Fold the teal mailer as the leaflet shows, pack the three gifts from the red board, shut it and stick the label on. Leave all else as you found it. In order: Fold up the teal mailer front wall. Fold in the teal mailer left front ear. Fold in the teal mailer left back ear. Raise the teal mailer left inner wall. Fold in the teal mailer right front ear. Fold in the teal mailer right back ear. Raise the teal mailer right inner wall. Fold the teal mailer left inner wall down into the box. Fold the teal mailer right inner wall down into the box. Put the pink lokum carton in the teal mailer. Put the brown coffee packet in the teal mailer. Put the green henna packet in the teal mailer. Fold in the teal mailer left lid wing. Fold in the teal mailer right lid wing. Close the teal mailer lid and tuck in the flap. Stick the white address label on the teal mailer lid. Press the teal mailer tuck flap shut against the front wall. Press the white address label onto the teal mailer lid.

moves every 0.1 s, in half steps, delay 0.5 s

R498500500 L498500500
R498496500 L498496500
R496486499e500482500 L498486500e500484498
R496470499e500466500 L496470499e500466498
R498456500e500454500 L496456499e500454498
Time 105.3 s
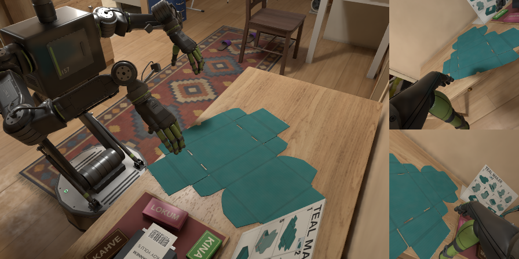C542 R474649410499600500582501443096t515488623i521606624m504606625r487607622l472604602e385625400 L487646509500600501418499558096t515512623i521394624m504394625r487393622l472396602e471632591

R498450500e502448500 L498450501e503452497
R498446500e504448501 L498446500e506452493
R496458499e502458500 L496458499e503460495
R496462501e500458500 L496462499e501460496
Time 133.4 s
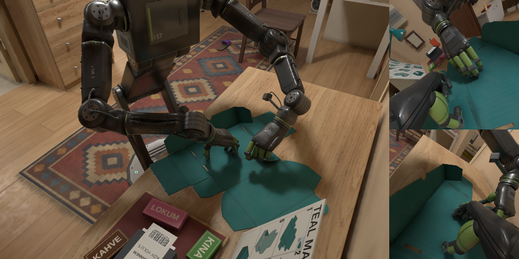C542 R515685428497600504587500550069t516505624i521583625m503595624r488590622l472592608e422636426 L547684420487599491579516559031t517485607i516422607m506456574r490460566l478461559e568624511

L497512503
L506492508t499500500
R490534506 L517466515500500500500
L533448523500500500500
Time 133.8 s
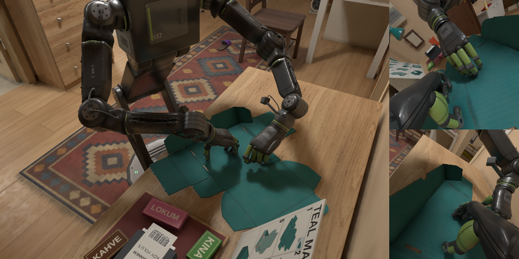C542 R515685428497600504587500550069t516505624i521583625m503595624r488590622l472592608e422636426 L546687419488599490579516559030t516484607i516422607m506456574r490460566l478461559e566625510

L545450534500500498500e520470503
L552462538t501500500
L556470539
L561476553502502499500
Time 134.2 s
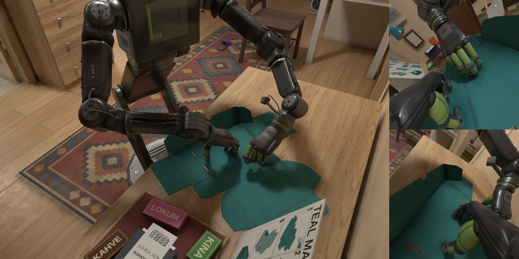C542 R515685428497600505587500550069t516505624i521583625m503595624r488590622l472592608e422636426 L547686420488599491579515559029t516484607i516422607m506456574r490460566l478461559e567624510

L568480573
L565488591502502499500
L559498602503504497500e522490553
L550508604503504497500e517490554
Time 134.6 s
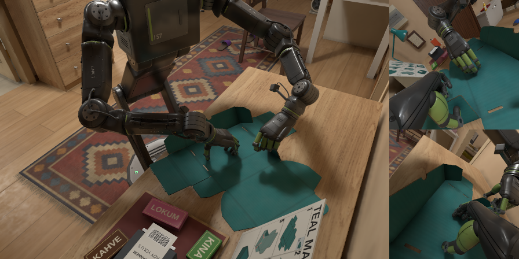C542 R515685428497600505587500550069t516505624i521583625m503595624r488590622l472592608e422636426 L556676425489599491579514559030t515484607i516422607m506456574r490460566l478461559e574619517

L546514605503504497500
L528532602503504497500
L511550596
L503542563502502499500
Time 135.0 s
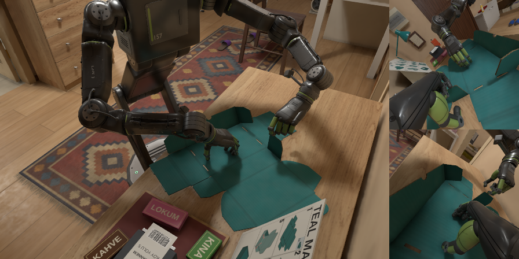C542 R515685428497600505587500550069t516505624i521583625m503595624r488590622l472592608e422636426 L570672440490599492580513558030t516484607i516422607m506456574r490460566l478461559e580616530

hold
L498504501
hold
L498504501
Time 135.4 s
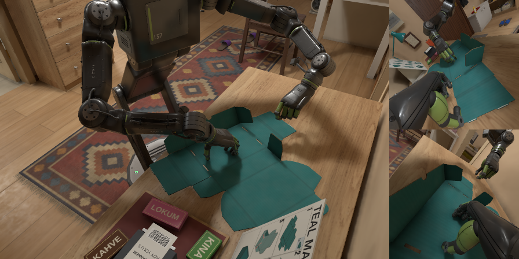C542 R515685428497600505587500550069t516505624i521583625m503595624r488590622l472592608e422635426 L579675462492600494582510556030t516484607i516422607m506456574r490460566l478461559e584614548

L496526501
L492552500
L492554500
L496540499
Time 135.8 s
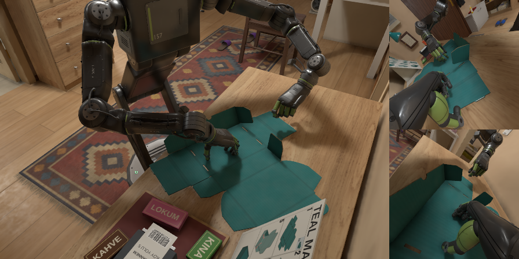C542 R515685428497600505587500550069t516505624i521583625m503595624r488590622l472592608e422635426 L580680470493600495583509555030t516484607i516422607m506456574r490460566l478461559e584615555

L493522496
L485510494e496508466
L479510493t499500500
L478510490
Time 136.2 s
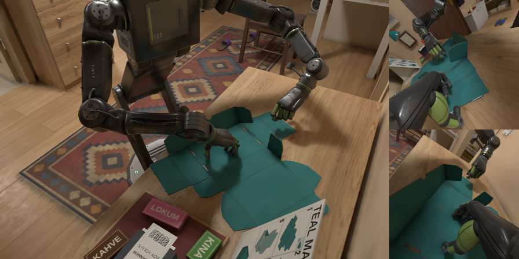C542 R515685428497600505587500550069t516505624i521582625m503595624r488590622l472592608e422635426 L579685470493600495583509555030t516484607i516422607m506456574r490460566l478461559e583618553

L480510491
L481510493499502504500
L484508496493502513500t499496499
L484504496486502523500
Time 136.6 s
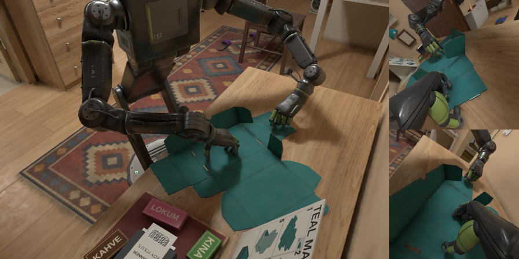C542 R515685428497600505587500550069t516505624i521582625m503595624r488590622l472592608e422635426 L578690469493600495583508555029t516484607i516422607m506456574r490460566l478461559e583619552

L486502497482502529500t498495498
L484502496480502530500t498494498
L483500496479502532500
L481498495479502532500t498494498
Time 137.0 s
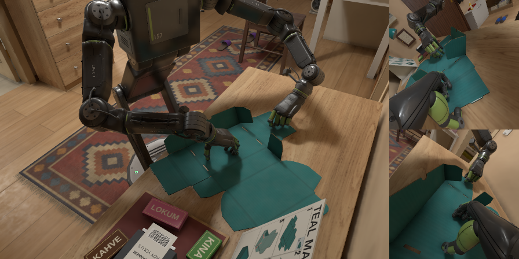C542 R515685429497600505587500550069t516504624i521582625m503594624r488590622l472592608e422636426 L577689468494600495583508556032t517487608i516422607m506456574r490460566l478461559e583619551

L479494495483502527500t498494498
L477492492486502521500t498493498
L476490490489504518500
L478486490490502516500t499492497
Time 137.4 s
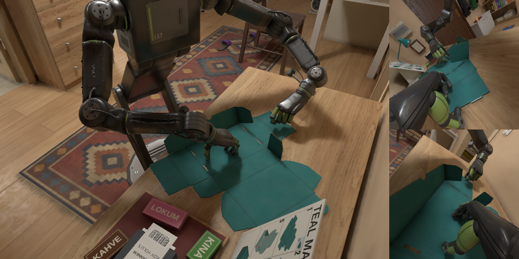C542 R515685428497600505587500550069t516504624i521582625m503594624r488590622l472592608e422636426 L578688468478596484580527554032t517486607i516422607m506456574r490460566l478461559e581623553

L477488492493502513500
L477494492t499492497
hold
L480500491497502503500
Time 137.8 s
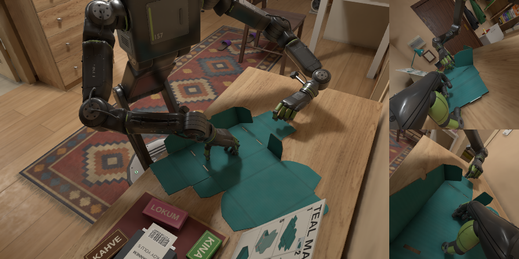C542 R515685428497600505587500550068t516504624i521581625m503593624r488590622l472592608e422636426 L577686469463589474574545550031t516486608i516422607m506456574r490460566l478461559e579627552

hold
hold
L476492490500502500500t500497499
L474484487500502498500t500498499e504494470
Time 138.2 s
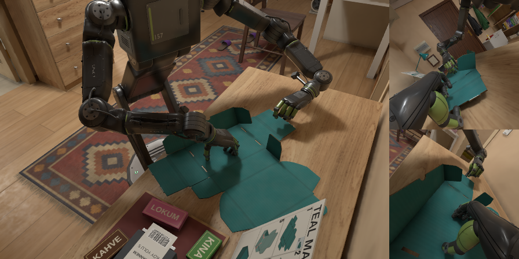C542 R515685428497600505587500550066t515504624i521579625m503591624r488590622l472592608e421636426 L577683468457586471571551548028t515483606i516422607m506456574r490460566l478461559e579628552

L474480487503504497500e504492470
L474478487t500499500e502494469
L472472487499502504500e499500473
L467468483496500507500t499500500
